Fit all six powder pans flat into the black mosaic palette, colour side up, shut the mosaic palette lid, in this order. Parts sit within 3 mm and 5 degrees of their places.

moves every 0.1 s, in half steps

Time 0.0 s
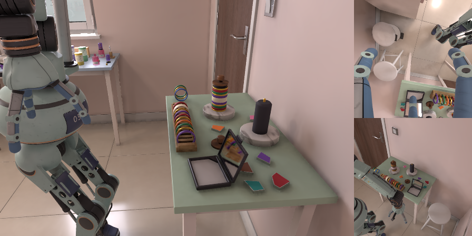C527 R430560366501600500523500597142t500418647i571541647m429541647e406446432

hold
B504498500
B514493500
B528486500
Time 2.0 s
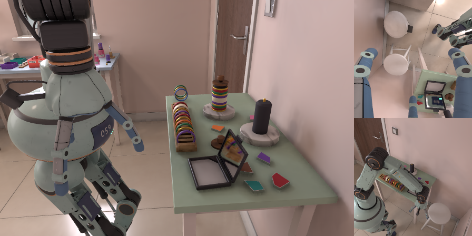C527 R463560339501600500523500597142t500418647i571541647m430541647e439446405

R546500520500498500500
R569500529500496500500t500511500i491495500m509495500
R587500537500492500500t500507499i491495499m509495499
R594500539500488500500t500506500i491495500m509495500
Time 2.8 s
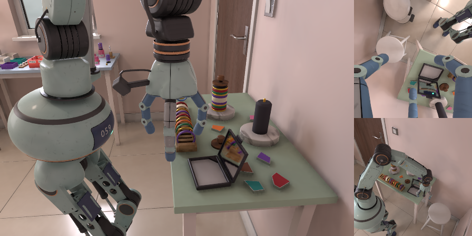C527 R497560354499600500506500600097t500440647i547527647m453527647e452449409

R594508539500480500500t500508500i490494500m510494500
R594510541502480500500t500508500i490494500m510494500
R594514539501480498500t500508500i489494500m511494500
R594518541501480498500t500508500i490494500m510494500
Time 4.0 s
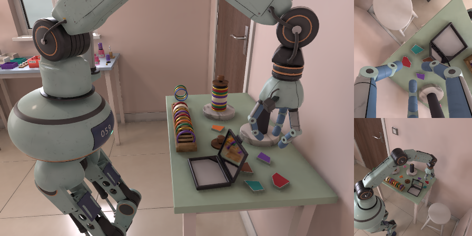C527 R559579381498600501460499591045t500468646i526515646m474515646e487477411

R567572529502482500500
R557582523501484498500
R546590520500486498500
R529590511500490498500
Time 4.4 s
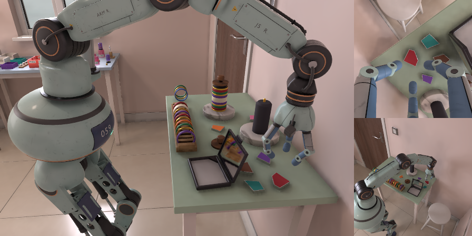C527 R571597386497600501449498586050t500467647i528516646m472516646e497496412

R516584506
R509564502500498498500
R502542500
R500522500
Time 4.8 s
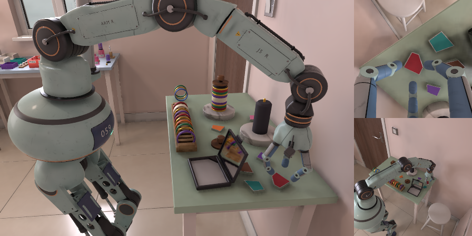C527 R572609387498600501448498585050t500467647i528516646m472516646e501507411

hold
hold
hold
R499518502
R498536507502502500500
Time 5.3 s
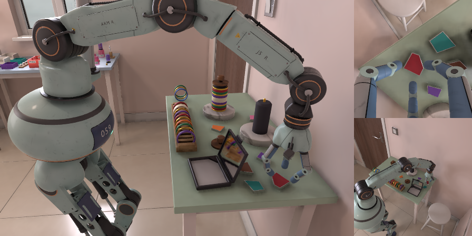C527 R572611387498600501448498585050t500467647i528516646m472516646e501509411

R498536507
R499524502
R500512500
hold
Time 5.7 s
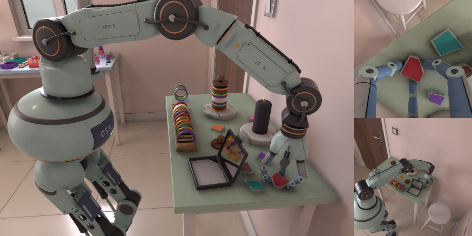C527 R572617388498600502448498586050t500467647i528516646m472516646e502512411

hold
hold
Rt500505500i496498500m504498500
R500502500
Rt500505500i496498500m504498500
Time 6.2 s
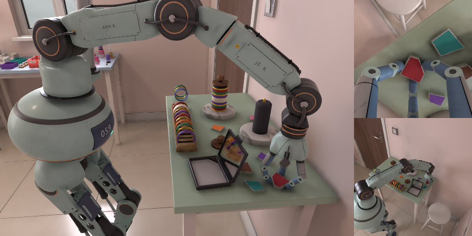C527 R572617388498600502448498586043t500471647i526515646m474515646e502512411

Rt500505500i496498500m504498500
Rt500505500i496498500m504498500
Rt500501500i501500500m501499500
Rt500503498i496497498m504498498
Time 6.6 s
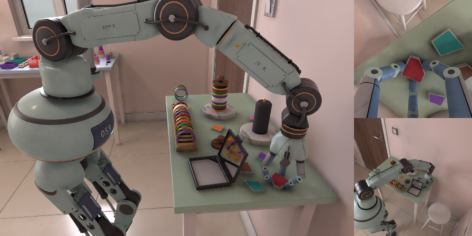C527 R572617388498600502449498586039t500473647i525514647m476514647e502512411

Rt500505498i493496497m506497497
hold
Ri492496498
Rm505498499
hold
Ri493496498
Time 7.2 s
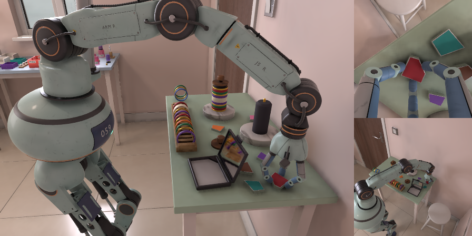C527 R572617388498600502448498586037t500474646i524514647m477513646e502512411

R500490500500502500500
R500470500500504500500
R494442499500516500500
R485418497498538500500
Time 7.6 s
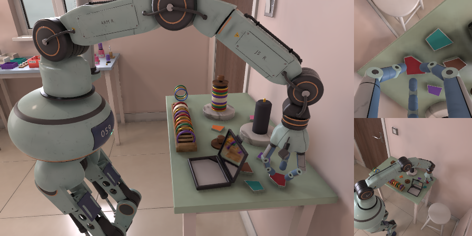C527 R571608388498600502457498590029t500478645i519511645m481511645e501507412

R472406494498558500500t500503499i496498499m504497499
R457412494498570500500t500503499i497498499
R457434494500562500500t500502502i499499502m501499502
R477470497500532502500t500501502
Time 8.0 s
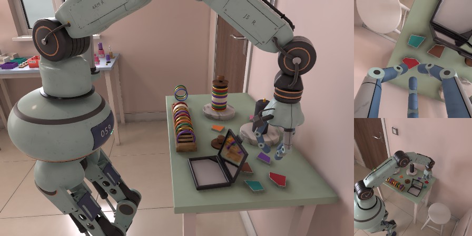C527 R563592386500600501500499600023t500480646i517510645m483510646e494488412

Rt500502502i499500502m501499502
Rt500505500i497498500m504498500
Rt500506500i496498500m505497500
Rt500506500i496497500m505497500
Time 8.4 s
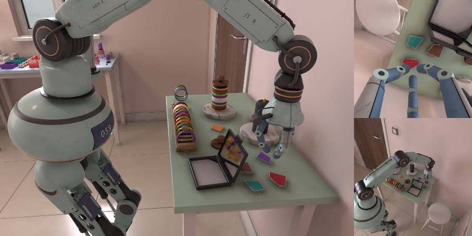C527 R563592386499600501501499600017t500484647i515509646m486508647e493487412

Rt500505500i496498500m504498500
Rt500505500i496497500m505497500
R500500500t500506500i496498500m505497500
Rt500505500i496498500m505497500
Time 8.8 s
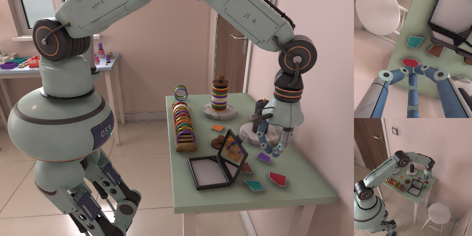C527 R563592386499600501501499600003t500492647i510506647m492505647e493487412

Rt500501500i499500500m501500500
R511502503500510500500t500483500i512507500m487507500
R525504508500520500500t500479499i519511500m480512499
R527510510498532500500t500478500
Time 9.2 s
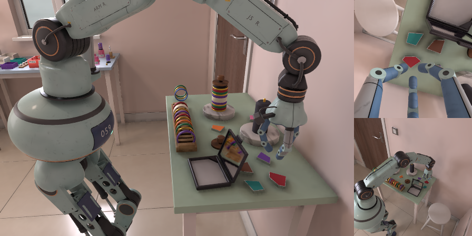C527 R566592387499600502509498600023t500480647i517510647m484509647e495489413

R523516509498540500500
R516522506498544500500t500494500
R514524505498546500500m498501500
R509526504498546500500
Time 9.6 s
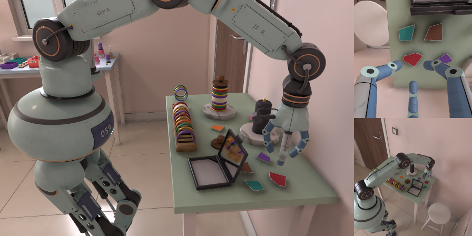C527 R570597389498600501544500590048t500468647i528516647m473516646e497495413

R507526502498546500500
R507526502498544500500
R504526501498544500500
R502530501498546500500
